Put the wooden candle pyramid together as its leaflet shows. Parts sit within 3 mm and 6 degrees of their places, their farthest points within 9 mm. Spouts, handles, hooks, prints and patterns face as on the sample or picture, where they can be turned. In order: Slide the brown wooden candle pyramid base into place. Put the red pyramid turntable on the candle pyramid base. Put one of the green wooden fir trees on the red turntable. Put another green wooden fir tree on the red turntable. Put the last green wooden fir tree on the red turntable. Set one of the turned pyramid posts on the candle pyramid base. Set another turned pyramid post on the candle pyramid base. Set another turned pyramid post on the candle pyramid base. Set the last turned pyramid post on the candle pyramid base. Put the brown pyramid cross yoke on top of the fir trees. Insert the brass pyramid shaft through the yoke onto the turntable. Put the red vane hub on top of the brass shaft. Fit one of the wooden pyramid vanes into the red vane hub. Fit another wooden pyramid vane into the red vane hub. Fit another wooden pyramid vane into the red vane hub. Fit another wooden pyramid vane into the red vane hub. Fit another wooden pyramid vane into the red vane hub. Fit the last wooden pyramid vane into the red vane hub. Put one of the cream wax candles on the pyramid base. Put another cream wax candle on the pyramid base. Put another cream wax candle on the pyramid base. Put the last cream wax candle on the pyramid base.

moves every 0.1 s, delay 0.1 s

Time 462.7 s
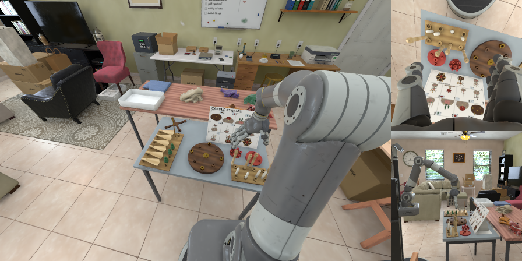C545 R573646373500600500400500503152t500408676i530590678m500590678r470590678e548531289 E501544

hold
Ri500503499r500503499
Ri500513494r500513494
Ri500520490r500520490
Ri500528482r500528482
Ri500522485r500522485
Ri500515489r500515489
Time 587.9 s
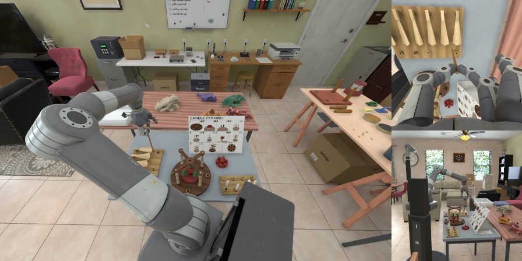C545 R423655404501600508509492599001t500486675i530594676m500511678r470594676e424559303 E439544

Re481520494
Re481522495
Re481523495
Re482523496
R501498499e482524496
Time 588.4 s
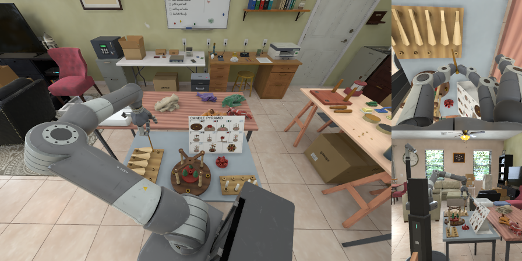C545 R423655404501600508509492599001t500486675i530594676m500511678r470594676e416567301 E439544

R502490498e488515495
R504481496
R518470489501501500500
R529465482
R534465477
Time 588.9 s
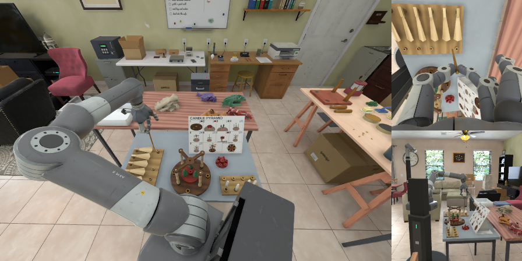C545 R430643399500600509510491599001t500486675i530594676m500511678r470594676e417564295 E439544

R538468476e517474479
R540472475e516478478
R540474473500501499500
R541475472
R542475473
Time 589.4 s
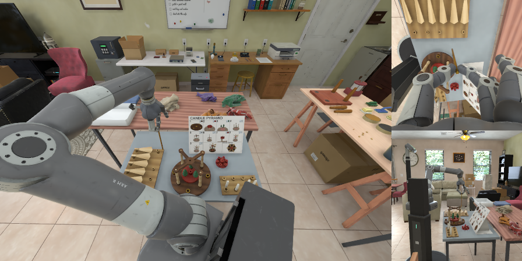C545 R449629386500599510511490599001t500486675i530594676m500511678r470594676e425553285 E439544

R543476473e518484480
R542477473500501499500e515488480
R542478472e514490481
R543479472e508495486
R544483473e505497489
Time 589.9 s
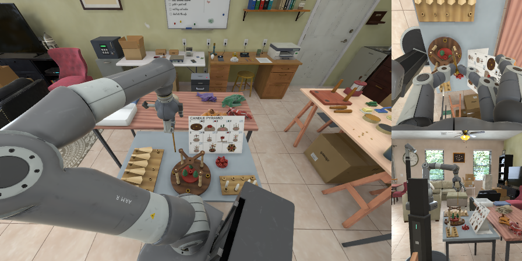C545 R475615369500599512511488599001t500486675i530594676m500511678r470594676e435544271 E439544

R541489474500501499500
R534500478
R524510484
R513515492
R504515498
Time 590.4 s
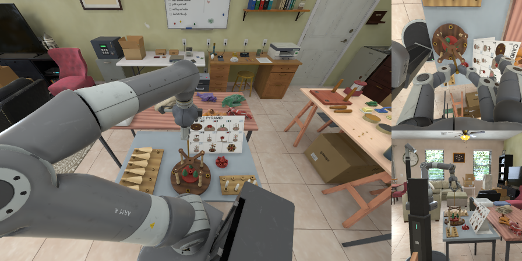C545 R491616359501599512512488599001t500486675i530594676m500511678r470594676e437543267 E439544

R501509500
hold
R500500500
hold
hold
